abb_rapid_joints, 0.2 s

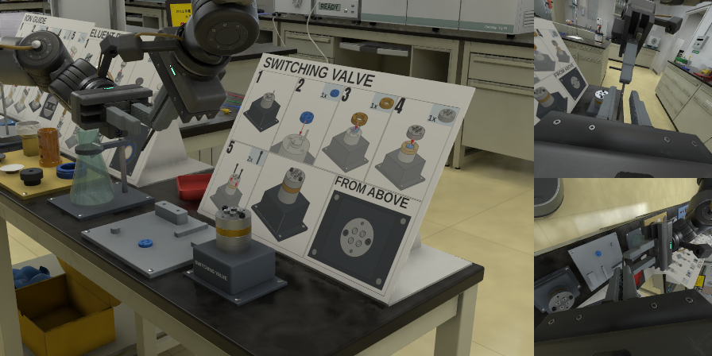R joints 87 20 -104 90 -33 17 158, 535 33 220, -9 70 -71, -9 70 71, 3. L joints 36 36 -48 89 -39 28 -143, 530 77 203, 12 -99 -9, -99 -12 0, 24. Torso joints 835. Base. Camera 194 -764 423, 51 80 -32, 84 -54 0
T_ROB_R: MoveAbsJ [86.5,20.0,-104.4,89.6,-33.5,16.8,157.7], vmax, fine, tool0;
T_ROB_R: g_MoveTo 3.2;
T_ROB_L: MoveAbsJ [35.6,36.0,-47.9,89.1,-39.4,28.4,-143.1], vmax, fine, tool0;
T_ROB_L: g_MoveTo 24.3;
Set_torso [835.1];
Set_base [0.0,0.0,0.0];

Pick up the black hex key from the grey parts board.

T_ROB_R: MoveAbsJ [89.7,17.5,-106.2,87.8,-37.9,17.0,158.3], vmax, fine, tool0;
T_ROB_R: g_MoveTo 0.1;
T_ROB_L: MoveAbsJ [38.9,39.0,-49.7,88.8,-42.9,27.1,-142.6], vmax, fine, tool0;
Set_base [0.1,0.0,0.0];
